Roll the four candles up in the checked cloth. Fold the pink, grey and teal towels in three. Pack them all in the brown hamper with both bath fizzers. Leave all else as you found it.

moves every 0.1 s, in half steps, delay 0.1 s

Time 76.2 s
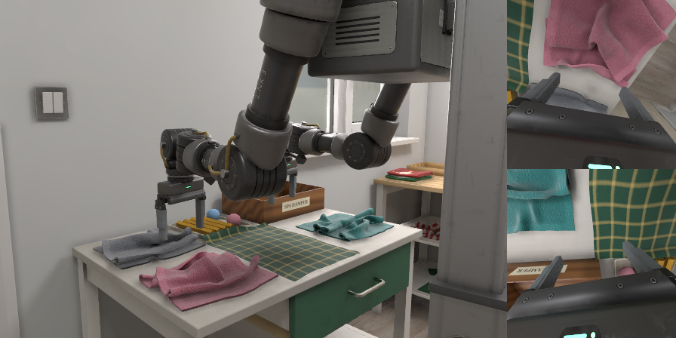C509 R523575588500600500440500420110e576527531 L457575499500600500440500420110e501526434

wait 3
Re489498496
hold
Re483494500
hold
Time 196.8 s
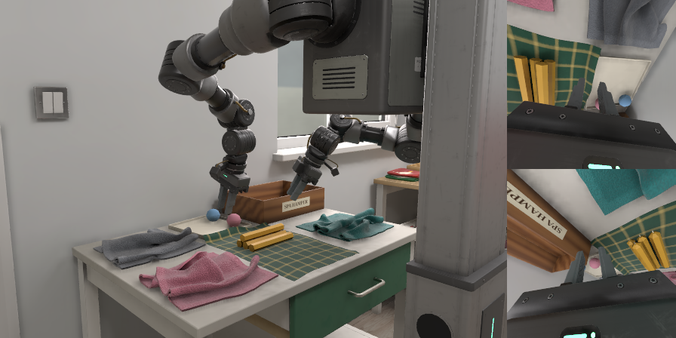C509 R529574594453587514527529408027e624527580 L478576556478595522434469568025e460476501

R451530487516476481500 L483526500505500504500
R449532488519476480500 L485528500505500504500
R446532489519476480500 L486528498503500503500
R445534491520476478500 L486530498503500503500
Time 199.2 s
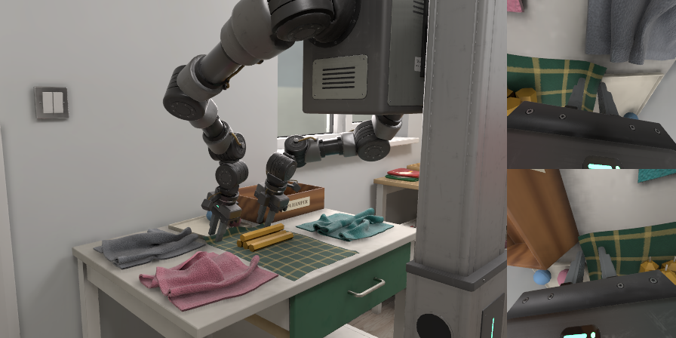C509 R507596590474593527565537433027e591525578 L471596556474593527435463566025e464491498

R500500500
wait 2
R500500500 L498500499
R499502502 L498502499
hold
R498502499 L500502500
R498502499
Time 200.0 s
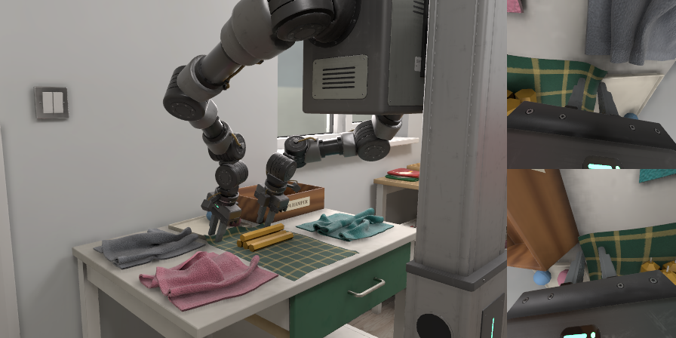C509 R507596590474593527565537433027e591525578 L471596556474593527435462566025e464491498

R500502500
R503504499 L501504498
R504504495 L504504495499502497500
R507504492 L507504492
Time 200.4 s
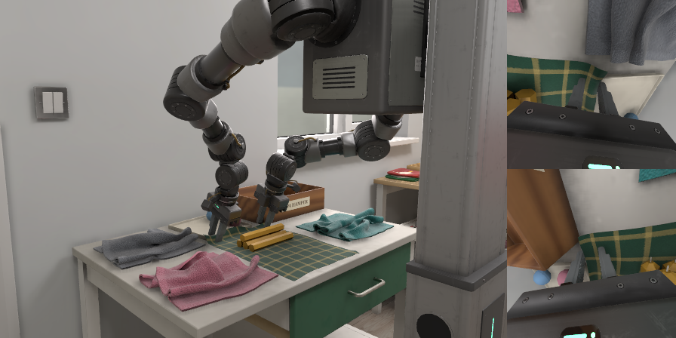C509 R507596590474593527565537433026e591525578 L471596556474593527435462566025e464491498

R510506491499500497500 L508506490
R510506491 L509506489498500499500
R510506491 L511506489496500499500
R510508491498498499500 L511508489
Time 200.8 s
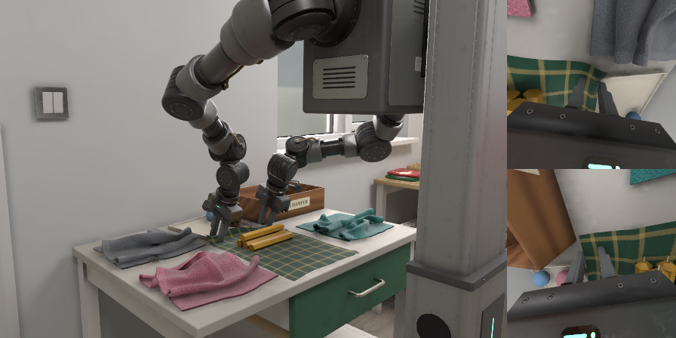C509 R509596588475593527565537433026e592526577 L472596555475593527435463567025e463491497

R510508491 L511508489497500497500
R510508491497500497500 L510508487
R510508491 L509508489
R507508492 L508508490
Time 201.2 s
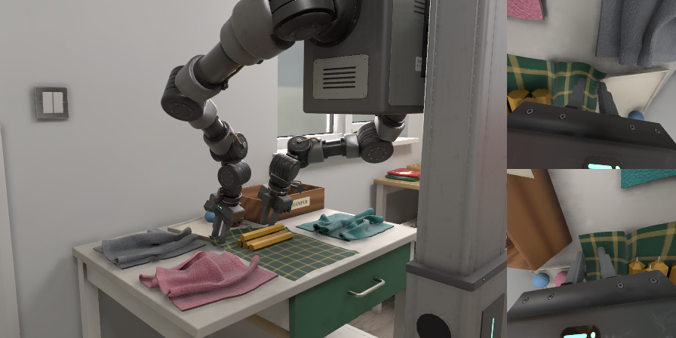C509 R510597587475594525565535433026e593527577 L474597553475593526435464567025e462491497

L507508494496500499500
hold
L503508499498502499503
R503508499
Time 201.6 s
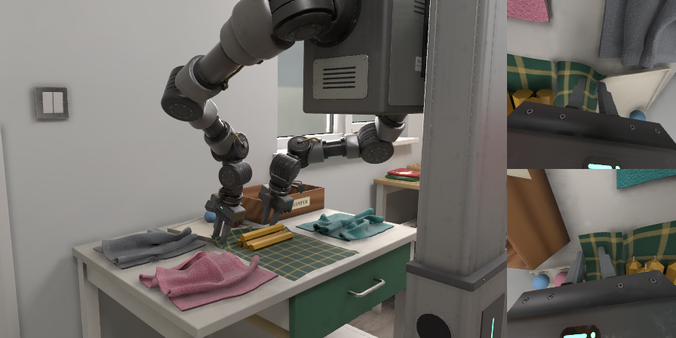C509 R511597586475594525565535433025e593527576 L474597552476594525435465567024e463491497

L503508497499500497503
hold
hold
hold
L503508499495500496500
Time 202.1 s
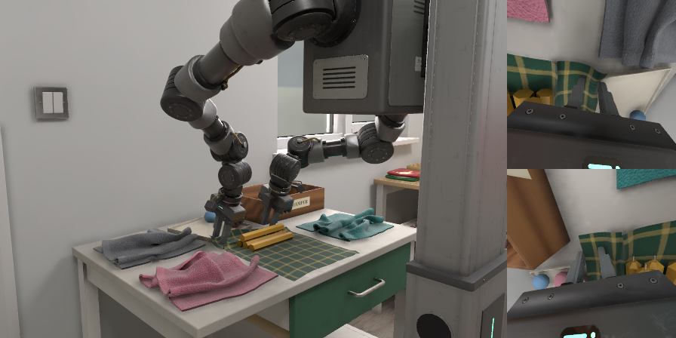C509 R511597586475594525565535433025e593527576 L474597552476594525435465567026e462491496

L503508499492500493500
L501506498489500491500
L501506498487502488497
L500506500486502486500
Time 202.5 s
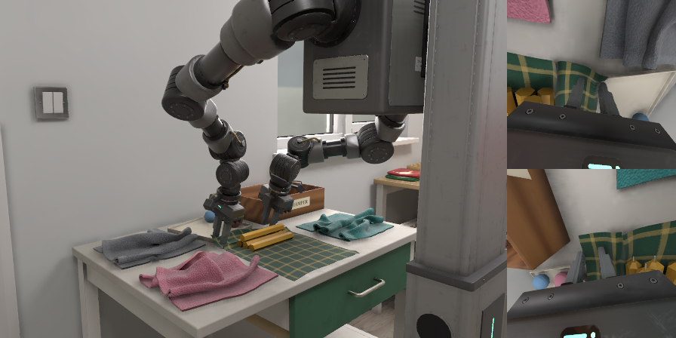C509 R511597586475594525565535433025e593527576 L475597552480596520433472569027e463491497

L500506500484500485500
L500504500484500485500
L499502502484500485500
L501502503487500488500
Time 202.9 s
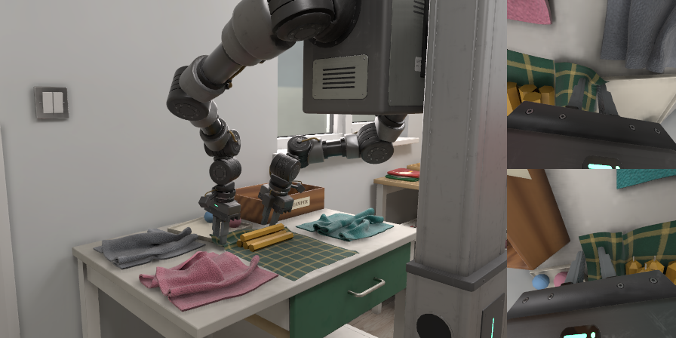C509 R511597586475594525565535433026e593527576 L474598552491599510431486571024e465491499

L499502502490500492500
L500502500495500496503
L500504500
hold
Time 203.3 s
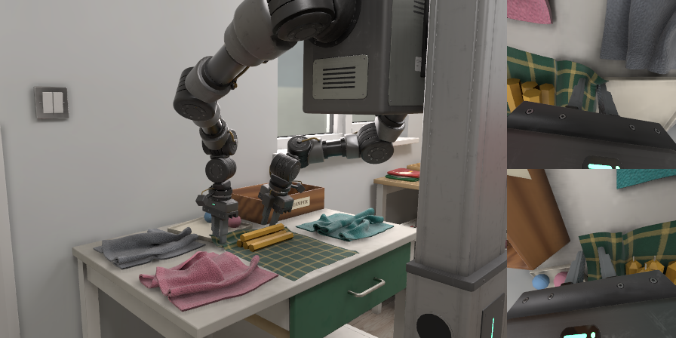C509 R511597586475594525565535433026e593527576 L475598552496600504431494572026e468491501

L499502502500500500497
hold
hold
hold
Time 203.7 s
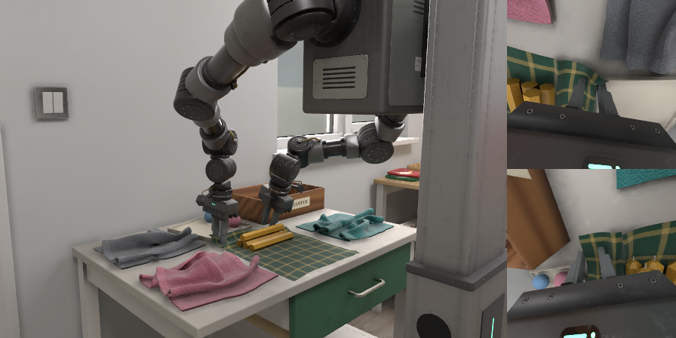C509 R511597586475594525565535433026e593527576 L475598552496600504431494572024e469491501

hold
L496502505500500500526
L488502514
L486502518
L491502511
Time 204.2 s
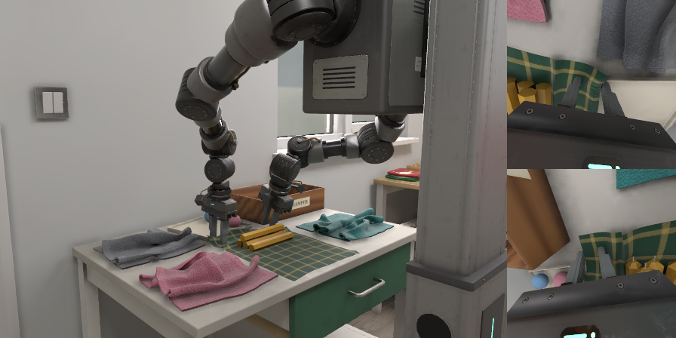C509 R511597586475594525565535433026e593527576 L473598554496600504431494572046e470492502

hold
hold
hold
L497500501506500507500
L497498503516500515500
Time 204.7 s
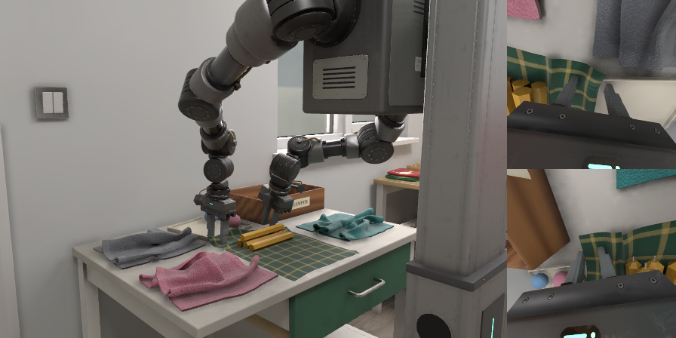C509 R511597586475594525565535433026e593527576 L473598555496600505431494572050e471492503

L497498503523500522500
L497498503526498526500
L497500503527498524500
L499502502523500522500
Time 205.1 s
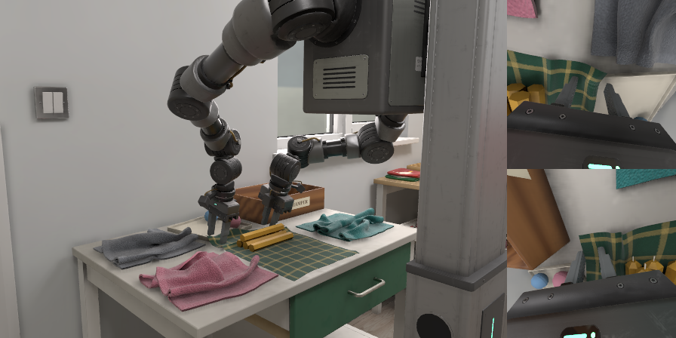C509 R511597586475594525565535433026e593527576 L472596555482597518433475570050e465491498

L500506500520500519500
L500506500516500515500
L501508498513500512500
L504508495508500507500
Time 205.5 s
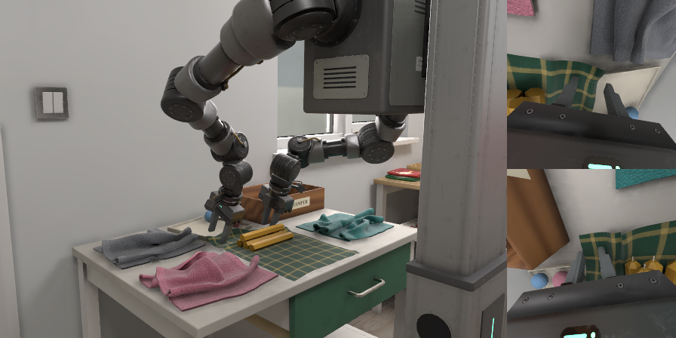C509 R511597586475594525565535433026e593527576 L472595555470590531437457565049e462492496

L505510493
L507512492
L508512490
L511512489500500500500
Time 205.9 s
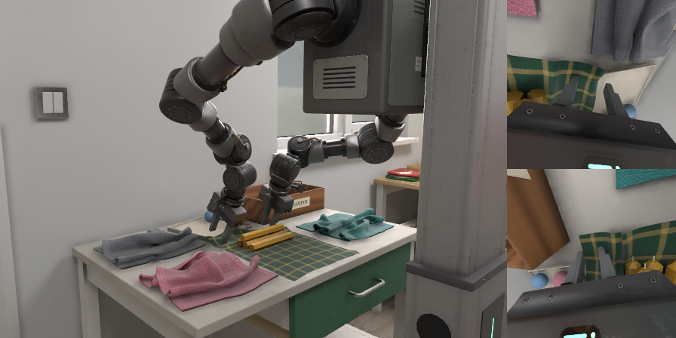C509 R511597586475594525565535433026e593527576 L473595554467588534438453563048e462493495

L512512487
L512514487
L512514487
L512514486
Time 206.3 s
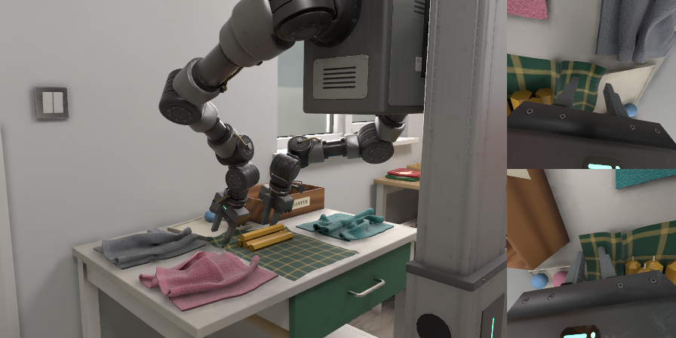C509 R511597586475594525565535433026e593527576 L475595552467588534438452563047e461493495

L512514486
L512514486
L512514487
hold
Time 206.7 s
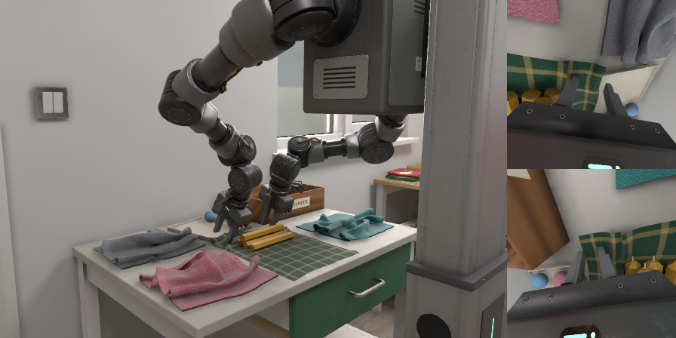C509 R511597586475594525565535433026e593527576 L477594550467588534438452563047e461494494

hold
hold
L500500500
L501498496
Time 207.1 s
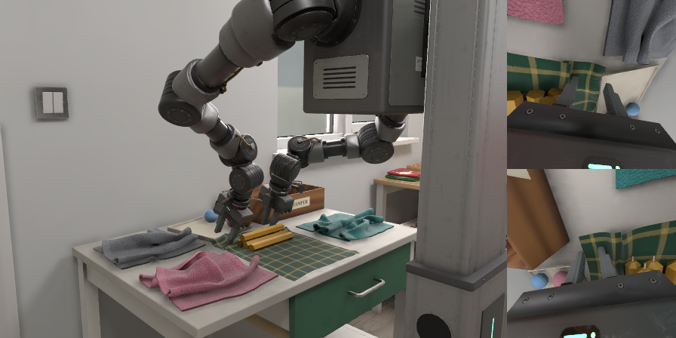C509 R511597586475594525565535433026e593527576 L477595550467588534438452563047e461494494

L500498500
hold
hold
L502500501
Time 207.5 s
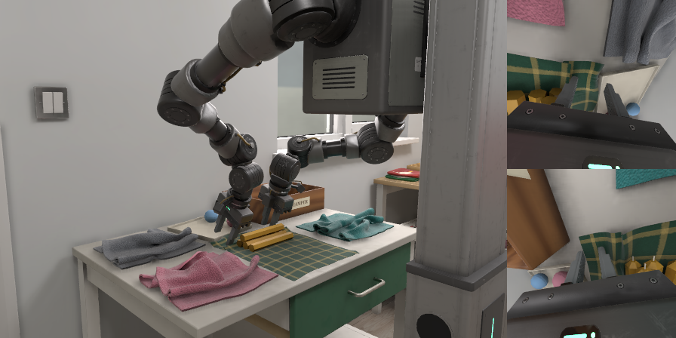C509 R511597586476594525565535433026e593527576 L478594549467588534438453563050e461494494

hold
R502508501499500497500 L502500501497500497478
R502510501496500494500 L500498500490500492500
R501510503493500491500 L500498500483500484500
R501510503489500489500 L501500498477500478500
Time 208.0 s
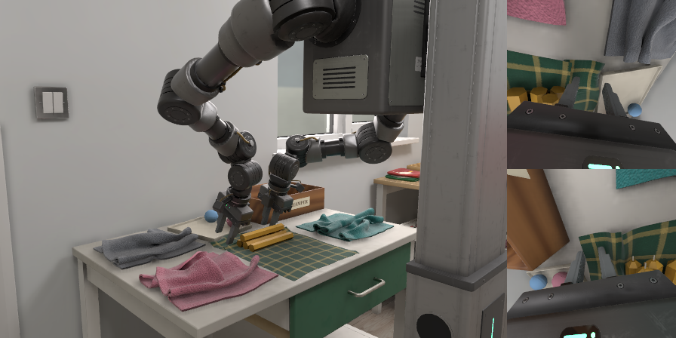C509 R511597586478595523566532432026e592527576 L478594549471591530437458565036e461493494

R501510503488500487500 L503500499476500475500
R502510501486500486500 L503498499475500477500
R502510501488500487500 L503498499478500480500
R502510501487500488500 L502500501483500482500
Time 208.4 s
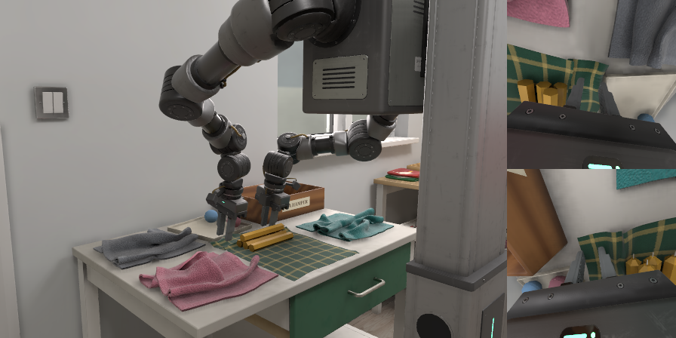C509 R511597586486598514568520430026e585525575 L478593549486598514432480570028e461491495

R502510501487500488500 L500504500486500486500
R502510501490500487500 L498508499487500488500
R502510501490500487500 L500512500489500491500
R503510499489500489500 L499518502490500492500
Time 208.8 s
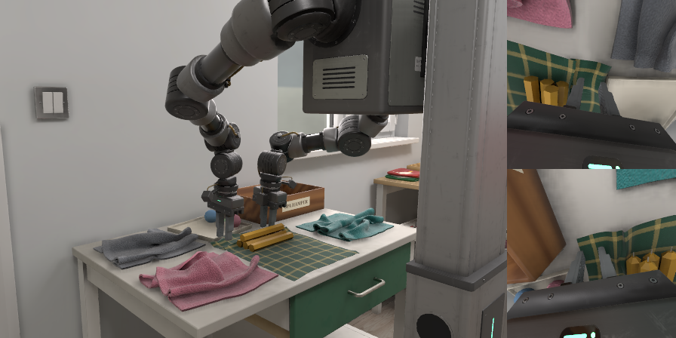C509 R511598586494600507569509429026e577521575 L478594548496600504430494571028e464491498

R503510499490500492500 L499520502494500493500
R503508499494498493500 L499518502
R503508499496500494500 L498512499
R503508499499500497500
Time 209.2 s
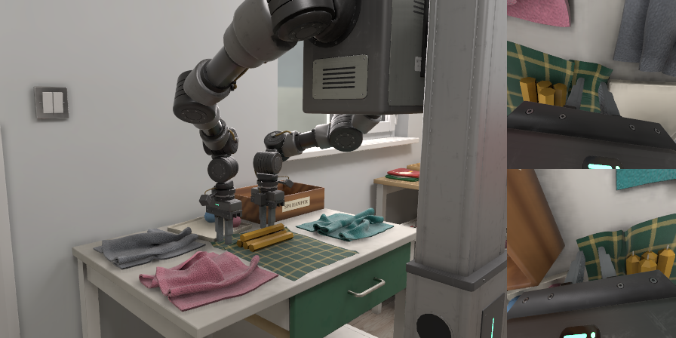C509 R511599586500600500570500429026e571517575 L478598549500600500430500572028e468493500

hold
hold
hold
hold
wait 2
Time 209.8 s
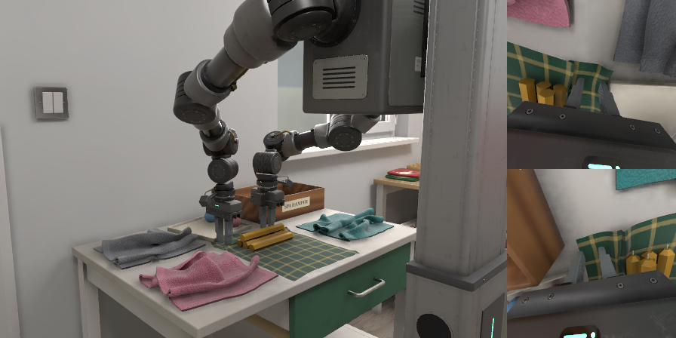C509 R511599586500600500570500428027e570517575 L478598549500600500430499572028e468494500

R503506499 L499504502
L499506502
L502506501
L500506500
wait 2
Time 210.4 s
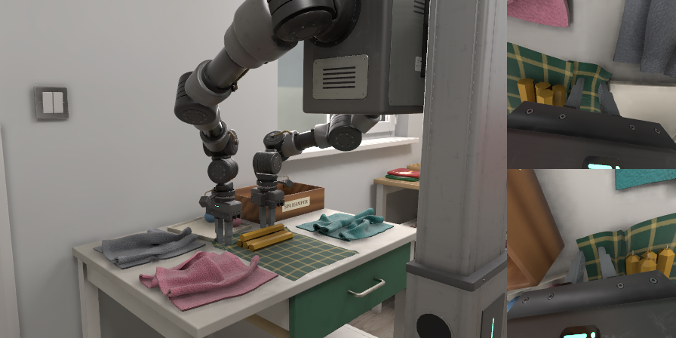C509 R511599586500600500570500428027e570517575 L478598549500600500430499572028e468494500

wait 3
R502506501498500499497 L500506500500500500497
hold
hold
R503506499501500498497 L500506500500500500497
R503506499501500498497
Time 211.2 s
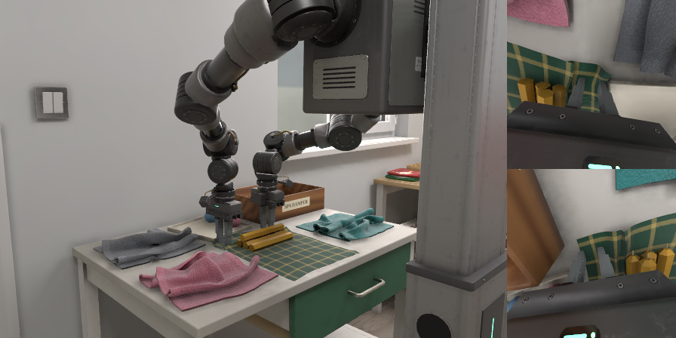C509 R511599586500600500570500428024e570517575 L478598549500600500430499572025e468494500

R503506499500500500497 L500504500500500500497
hold
R502506501498500499497 L500506500498500499497
hold
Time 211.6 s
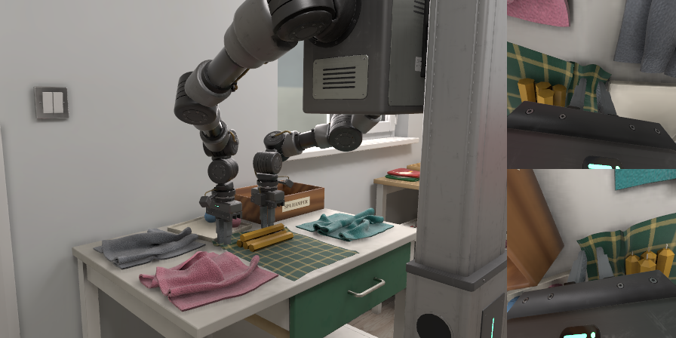C509 R511599586500600500570500428020e571517575 L478598549500600500430499572021e468494500

R502506501500500500497 L500506500500500500497
hold
R502506501501500498497 L501506498500500500497
hold
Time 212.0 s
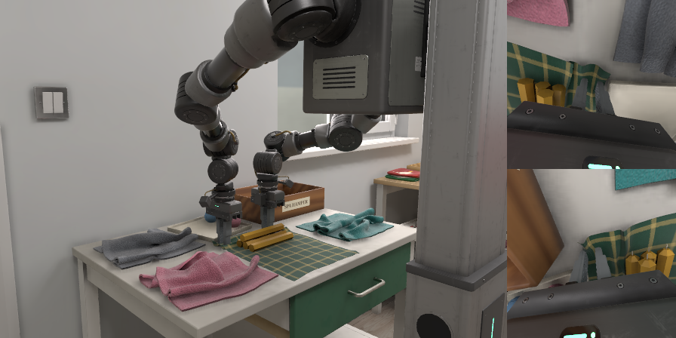C509 R511599586500600500570500428016e571517575 L478598549500600500430499571016e468494500

R502506501498500499497 L500506500498500499497
hold
R502506501500500500497 L500506500500500500497
hold
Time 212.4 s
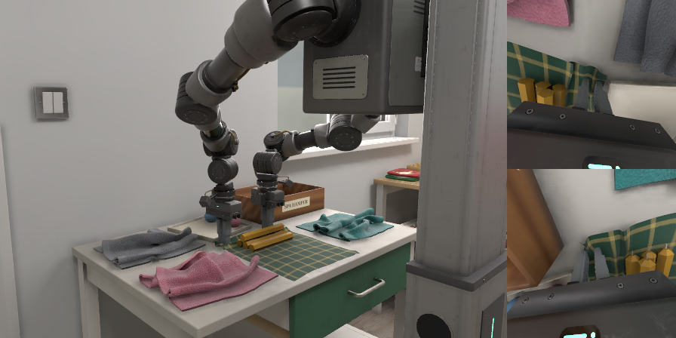C509 R511599586500600500570500428013e570517575 L478598549500600500430500571012e469494500

L500504500500500500497
hold
R502508501499500497497 L500506500500502500497
R502506501
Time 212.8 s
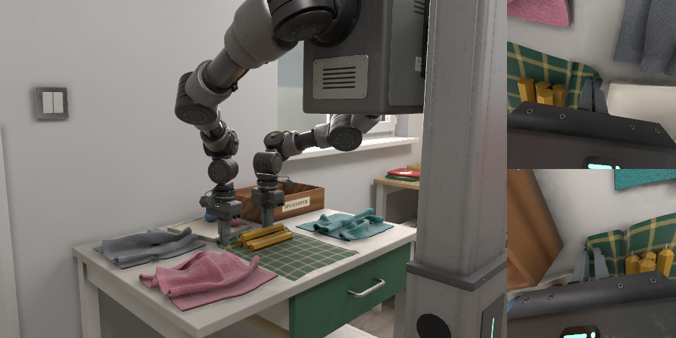C509 R511599586500600500570500428012e570517575 L478598549500600500430499571002e469494500

R502506501500500500500
L500506500498500499507
hold
hold
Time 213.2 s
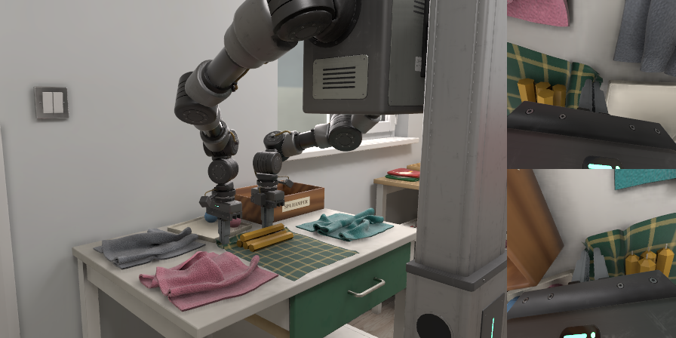C509 R511599586500600500570500428010e570517575 L478598549500600500431500572002e469494500

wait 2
R501506503501500498495 L500506500500500500490
R501506503500500500495
R502506501498500499495
hold
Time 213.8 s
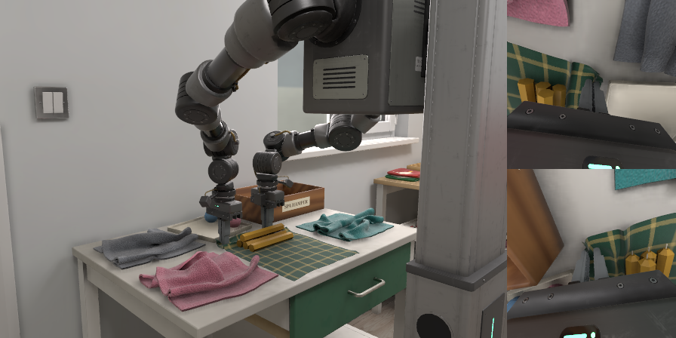C509 R511599586500600500570500428008e570517575 L478598549499600500431499572002e469494500

hold
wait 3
R502504501 L500504500
R504500501 L501500498
R504496500 L501496498
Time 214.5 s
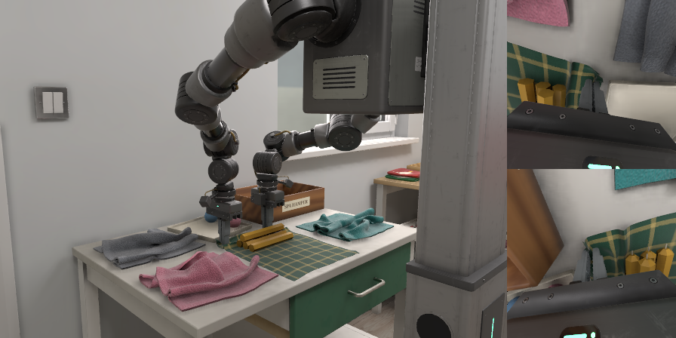C509 R511598586500600500570500428007e570517575 L478598549499600500431500572002e469494500

R503490499 L501490498
R503486497 L501486498
R503486497 L501486498
R503490497 L501490498
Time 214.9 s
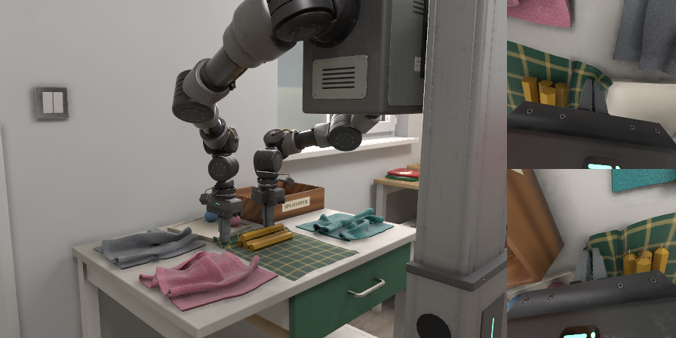C509 R512596585500600500570500428007e571517575 L479596549500600500431500572002e467493500

R501494498 L501494498
R498496499
hold
hold
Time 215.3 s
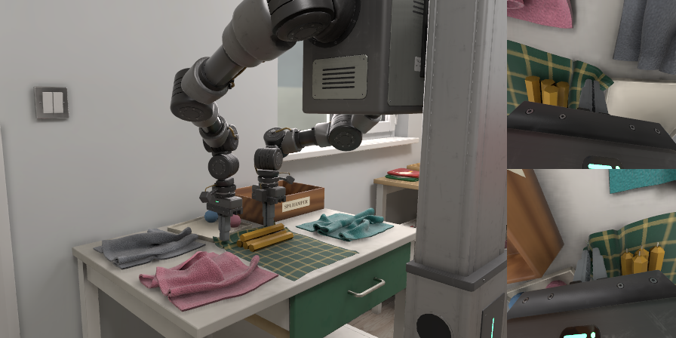C509 R512595585500600500570499428007e571517575 L479595548500600500431500572002e466492499

hold
R503494497502500501500 L500494500502498501500
R506488496505500504500 L500488500
R509482493507500505500e524496521 L503482499505500504500
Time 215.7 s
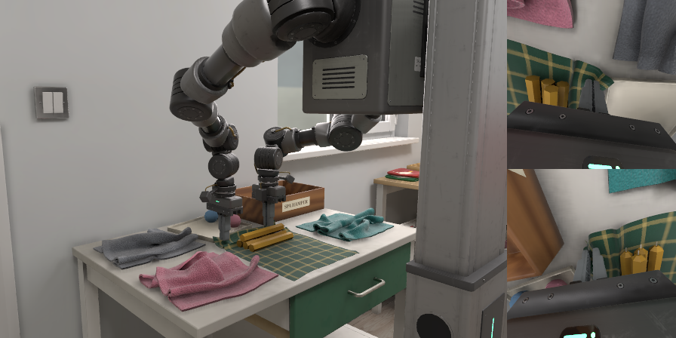C509 R512594585500600500570500428007e571517575 L479595548499600501430499571002e466492499

R512480487508500507500e529484535 L506478496508500507500
R514478486510498508500e533486537 L507476494509500510500
R517480485509498510500e536494528 L506478491510500508500
R515480484511500511500e538498524 L508482490511500511500
